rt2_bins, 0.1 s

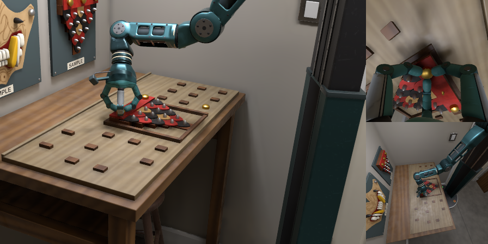R 502 -38 48, -1 -1 -100, 9 -100 0, 21, tips 0 -19 135, 17 10 135, -16 9 135. Base. Camera 336 1295 601, -2 -92 -39, -100 -1 7

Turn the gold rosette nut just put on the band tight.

0 128 128 129 128 127 86 245 128 128 128 128 128 128 128 128 128 128 128 128
